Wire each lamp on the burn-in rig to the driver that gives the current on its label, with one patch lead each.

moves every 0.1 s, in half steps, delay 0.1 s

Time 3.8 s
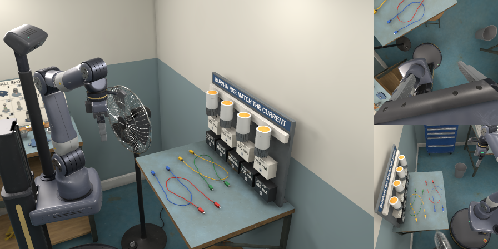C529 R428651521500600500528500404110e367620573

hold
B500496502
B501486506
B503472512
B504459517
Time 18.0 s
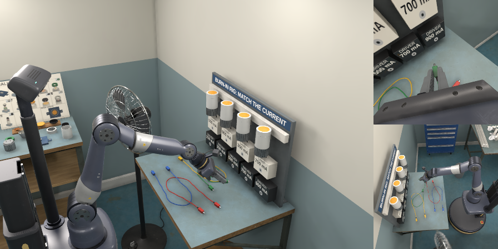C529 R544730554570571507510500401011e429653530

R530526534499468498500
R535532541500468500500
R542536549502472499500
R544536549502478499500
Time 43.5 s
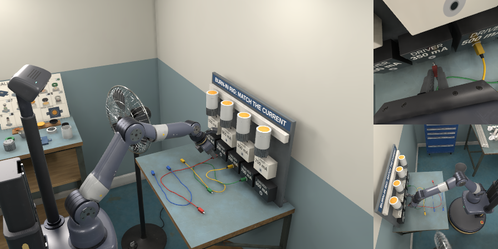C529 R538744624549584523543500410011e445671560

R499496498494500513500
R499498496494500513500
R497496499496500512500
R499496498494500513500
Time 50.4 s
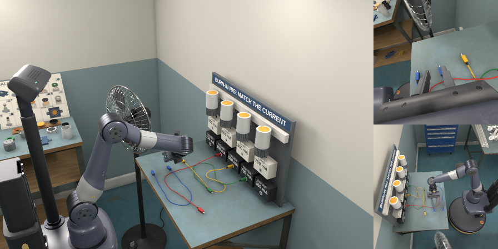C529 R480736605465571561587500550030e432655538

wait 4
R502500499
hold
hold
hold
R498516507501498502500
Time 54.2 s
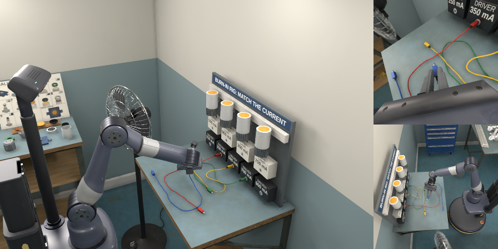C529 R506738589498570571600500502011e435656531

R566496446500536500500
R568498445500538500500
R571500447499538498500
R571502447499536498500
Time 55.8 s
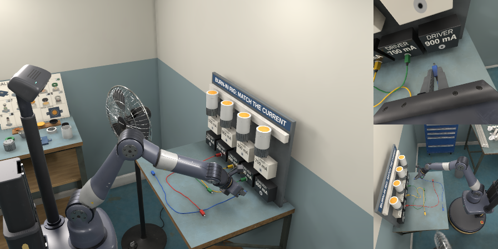C529 R566742547562571534548500412011e451665524

R539504489500506500500
R526504496
R513502502
R507498502
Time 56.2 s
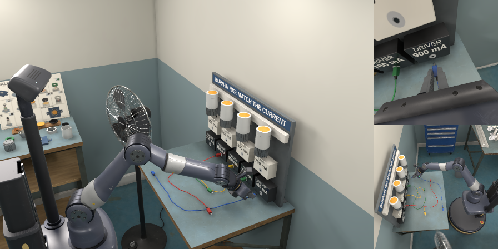C529 R574744545564571531543500410011e457670524

R503498501
hold
hold
hold
hold
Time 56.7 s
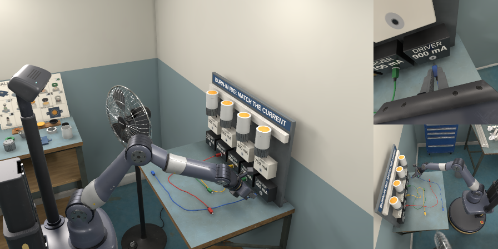C529 R575744545564571531543500410011e458671524

hold
R496496499
hold
hold
hold
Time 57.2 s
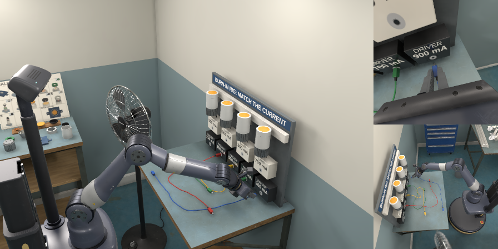C529 R574744545564570531543500410011e458671524

R506498504501502496500
R513498506502502493500
R515498508
R515496508
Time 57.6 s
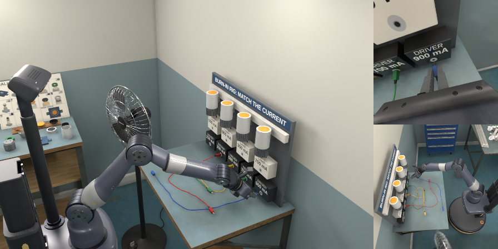C529 R576744546566568531543500410011e459672524

R515498508
R517500507
R518498509
R518496509
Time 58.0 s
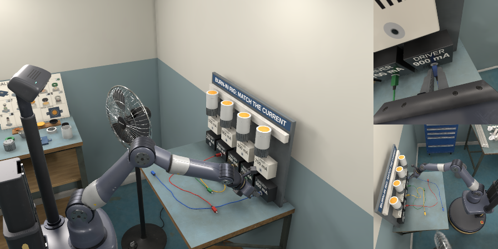C529 R580744548565569531543500410011e461674525

R515496508
hold
hold
R503496501
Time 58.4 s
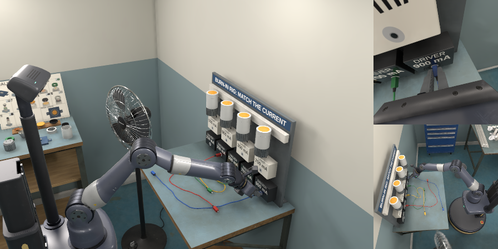C529 R580744548565570531543500410011e463676525

R495496497
R493496498
hold
hold
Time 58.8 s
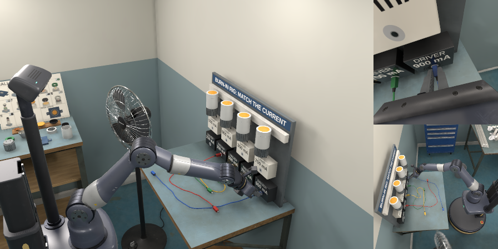C529 R580744548566568531543500410011e462675525

R497496499
hold
hold
hold
R497498499
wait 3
R497498499500500500519
hold
hold
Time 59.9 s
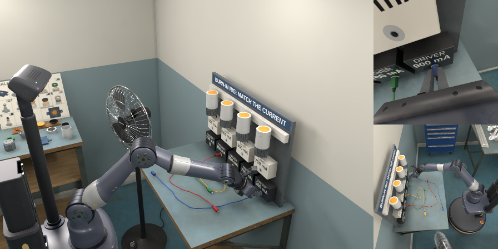C529 R580744548566568531543500410016e462675525

hold
R494494500
R473478496500504500500
R454462494500510500500
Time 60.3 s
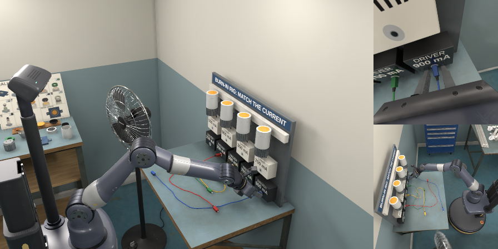C529 R580744548566568531543500410030e462675525

R447460499500520500500
R451470504500530500500
R458476508498532501500
R465480508498530501500
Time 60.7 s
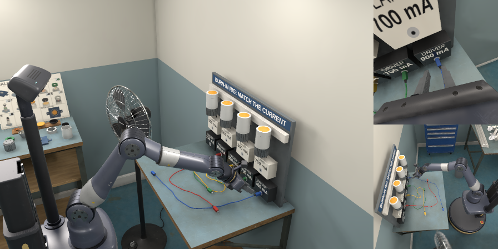C529 R570737548570568521529500404030e451665527

R469484508500528500500
R467484509501528502500
R465484510501528502500
R462484513500530500500
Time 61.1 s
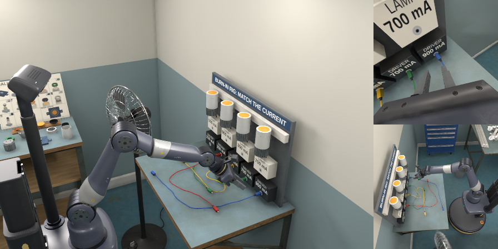C529 R563733550572569506508500400030e443660531

R458484514500534500500
R455480517500536500500
R453482518500538500500
R453482518500540500500
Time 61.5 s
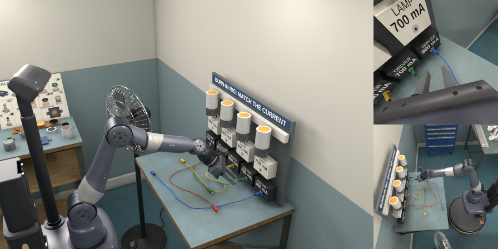C529 R554730554571569488484499401030e437657535

R454486520501538502500
R455488522503538501500
R456490519502538499500
R456490519500540500500
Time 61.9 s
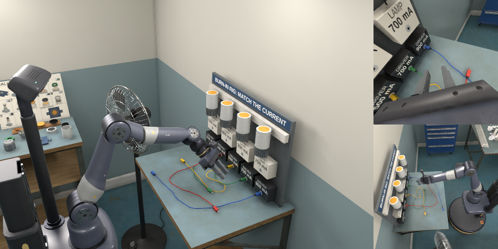C529 R544727558564570469457500410030e435657541

R458492520501540502500
R462494519501538502500
R465496516501536502500
R469496515500532500500
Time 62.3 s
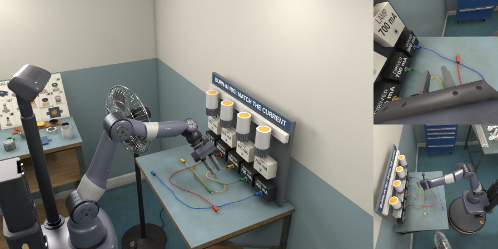C529 R535725563552570452432500426030e436660547

R473500513500526500500
R478502510500520500500
R482504508500512500500
R487506504500506500500
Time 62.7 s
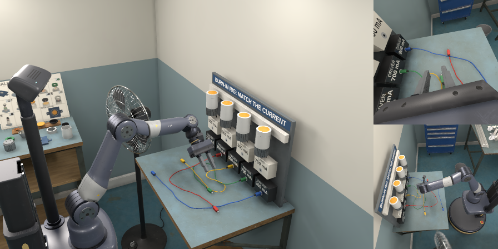C529 R529725566541570442419500442030e438663552

R492506503
hold
R497502499
hold
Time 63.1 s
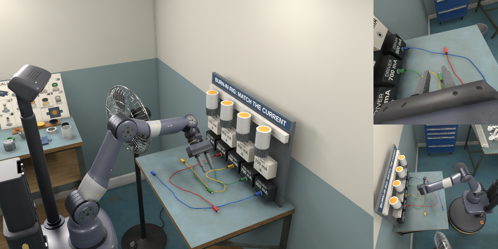C529 R527726567539570441417499444030e438663553

R499498498
hold
R499504498
R499520496502500499500
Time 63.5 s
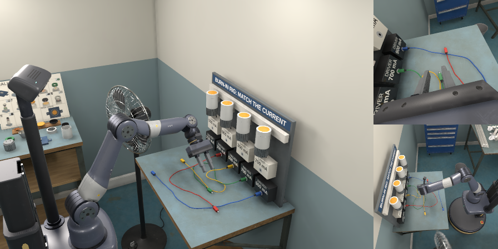C529 R527726567539570441417499444030e438663553

R501538496
R503556495
R503566495
R503566495
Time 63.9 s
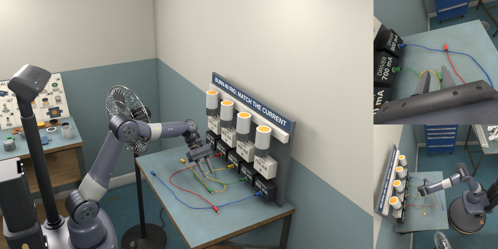C529 R528734567539571441417500444030e440664554

R501560496
R499546496
R499532496
R499520496
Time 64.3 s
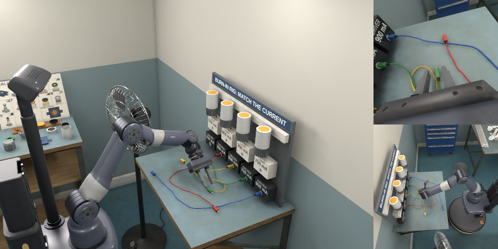C529 R528748566539571441417500444030e444668556

R499514498
R499508498
hold
hold
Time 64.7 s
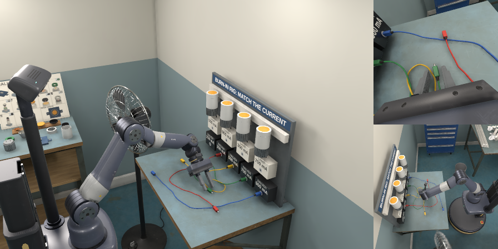C529 R528751566539571441417500444030e445669557

hold
R499500498
R499504498502500499469
hold
hold
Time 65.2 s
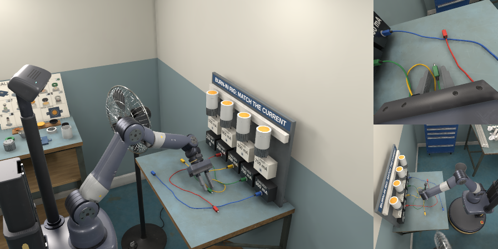C529 R528752566540571442417500444024e445669557

hold
hold
hold
R499494498
R501470497500498500500
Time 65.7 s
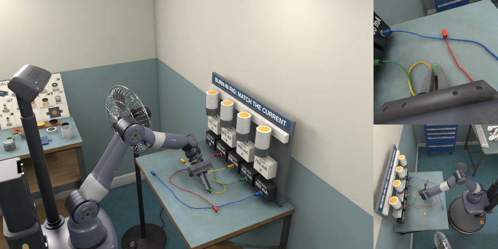C529 R528752566540571442417501444012e445669557

R503446497500494500500
R512436492500482500500
R518438485500470500500
R522448484500464500500
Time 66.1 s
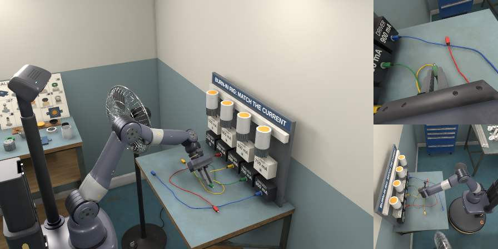C529 R530743565543571444421500439012e441665553

R524456484500462500500
R528462482500462500500
R528464482500462500500
R530466482500464500500
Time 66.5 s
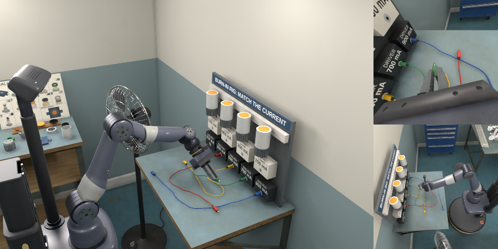C529 R535733562557571459441500419011e435659545

R533466478500462500500
R535470478500462500500
R533472480500464500500
R536474482500462500500
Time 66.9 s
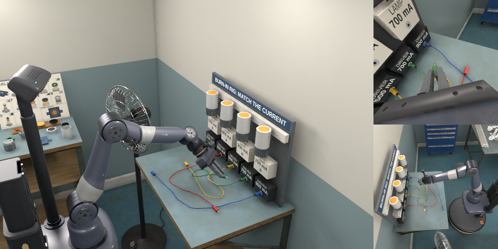C529 R543726558566571476466500406011e432655538

R537476479500462500500
R535478480500464500500
R534480482500466500500
R533484485500466500500
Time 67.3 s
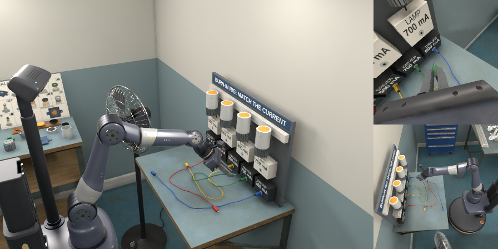C529 R551721554570571495493500400011e432654533

R533486487500466500500
R533484487500466500500
R534486489500464500500
R535490490500464500500
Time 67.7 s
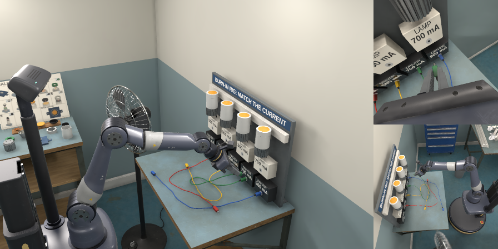C529 R558717551569571513518500402011e437656529

R537490492500466500500
R540490495500474500500
R540494499499484498500
R530498502
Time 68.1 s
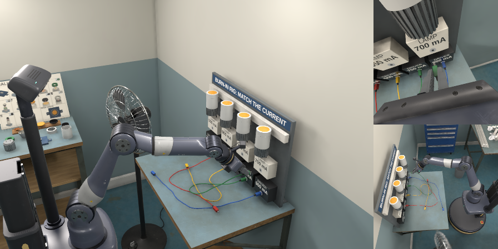C529 R567715549564572529541501409011e446661525

R518498504500498500500
R509498503
R504498501
hold
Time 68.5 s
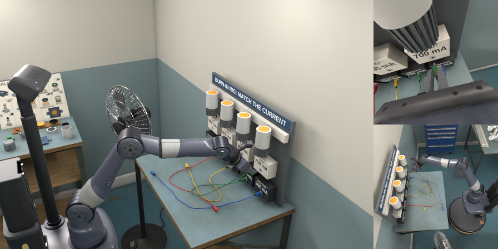C529 R572715550563571530543500410011e451665525

R498498501
hold
hold
R505500503503500497500
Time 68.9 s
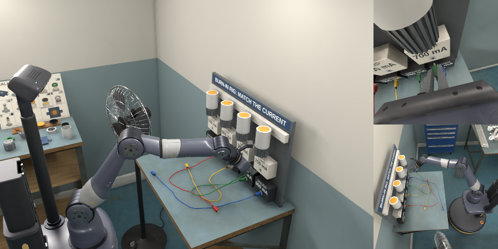C529 R572715550563571530543500410011e451665525

R513502506504500494500
R515502508
R516498509
R515498508499502498500
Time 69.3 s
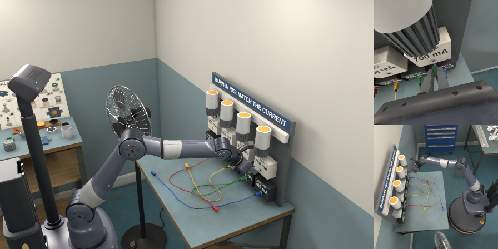C529 R575716551565569532543501410011e453666526

R515498508
R518498509
R520498510
R517498507
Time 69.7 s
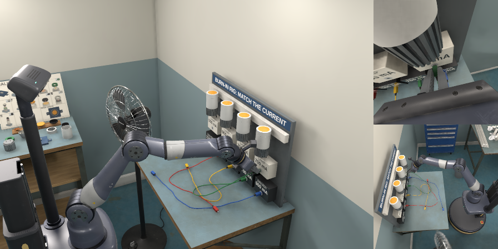C529 R578716553565570531543500410011e456669527

hold
hold
R503498501
R495498497
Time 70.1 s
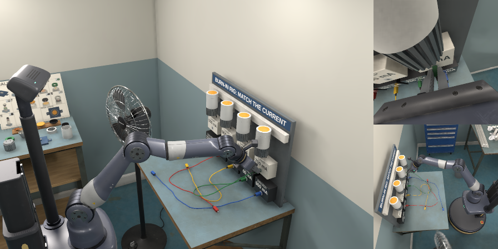C529 R578716553564570531543500410011e457670527

R492498496
hold
hold
R495498497500500500519
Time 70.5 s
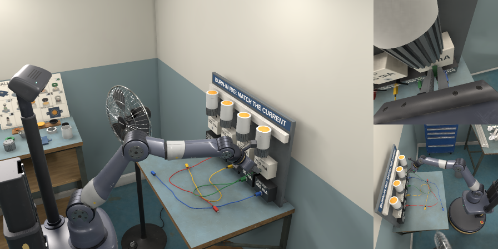C529 R578716553566569531543500410011e455668527

hold
hold
R497498499
R494496500500498500500
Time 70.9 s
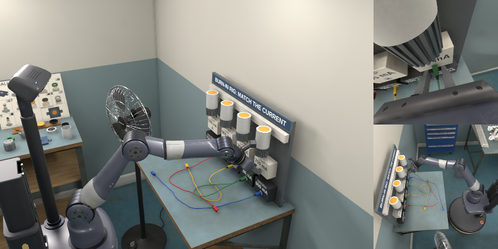C529 R578716553566569531543500410030e455668527

R473486503500496500500
R450474508500490500500
R436474522500478500500
R431486534501468502500
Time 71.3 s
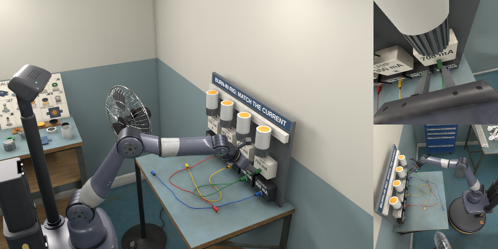C529 R570712554564569535548500412030e450664526

R434496541501462502500
R435498545500462500500
R434500549500462500500
R430504555499460503500
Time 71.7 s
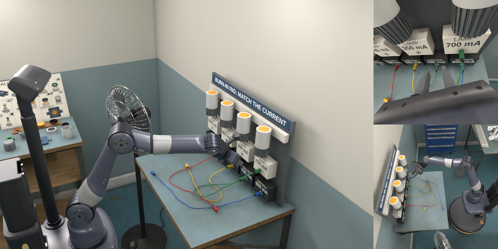C529 R556712563552569551570500428030e443660526

R429506558499460503500
R429508558500462500500
R427510560500462500500
R430512561501462502500
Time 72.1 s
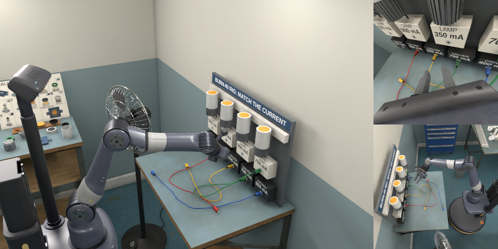C529 R541713576535570563588500452030e438657527

R428514562501460502500
R431514559500462500500
R432514561500460500500
R436516560498462501500
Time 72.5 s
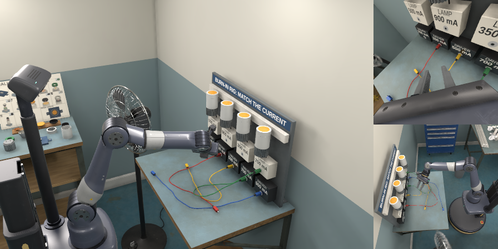C529 R526717590515570570598500479030e436656530

R439516556498462501500
R443516551501462502500
R448518547501462502500
R451518544500464500500
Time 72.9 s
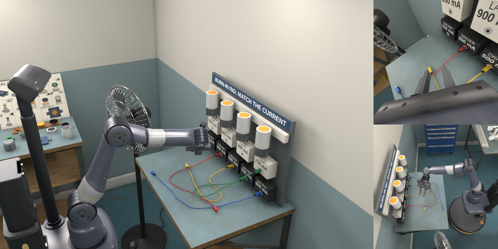C529 R513721602494570571600500508030e438657534

R456518538500472500500
R464518531500482500500
R476514523500490500500
R485510513
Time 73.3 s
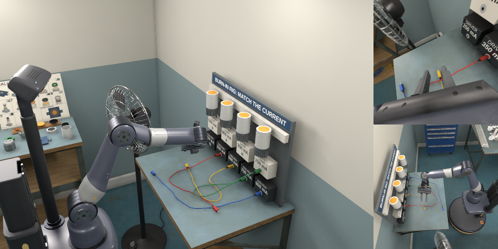C529 R504725610481571568597500526030e440659539

R491508505
R496504499
R499500498
hold
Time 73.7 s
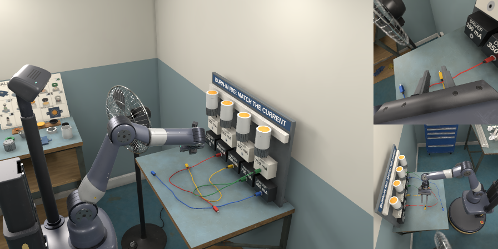C529 R503726612481571568596500527030e440660540

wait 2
R498518501
R497540505
R498558507
R498564507
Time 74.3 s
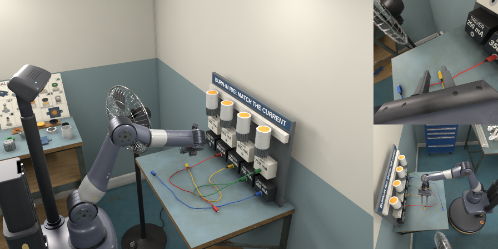C529 R503731612481571568596500527030e441660541

R498566507499500498500
R497562505
R497548503
R499536503
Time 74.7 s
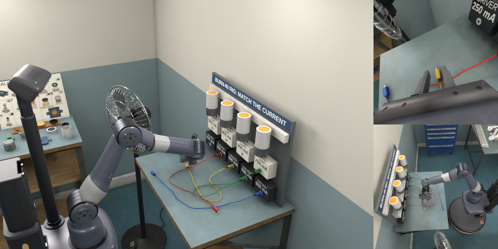C529 R503745614481571568596500527030e445664543

R498522501
R499514498
R499506498
R499502498
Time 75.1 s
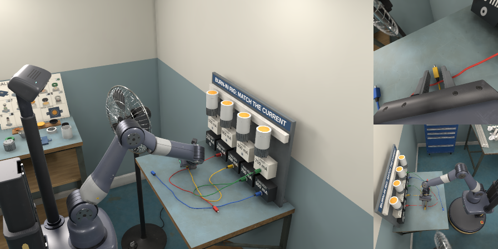C529 R503751614481571568596500527030e447666544

R497500499
hold
hold
hold
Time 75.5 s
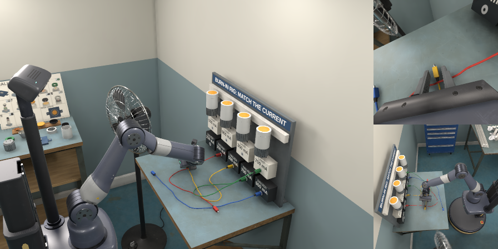C529 R503752614481571568596500527030e447666545

R499498498500500500469
hold
hold
hold
hold
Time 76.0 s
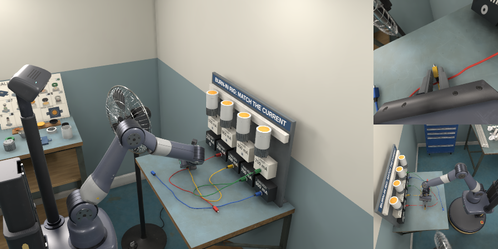C529 R503752614481571568596500527012e448666545

hold
R499484498
R499458498
R499430498
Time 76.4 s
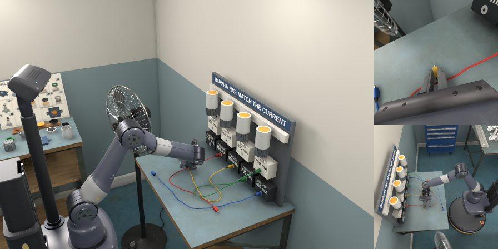C529 R503751614481571568596500527011e447666544

R498408501
R502406506500508500500
R506420513500520500500
R508438518502530499500
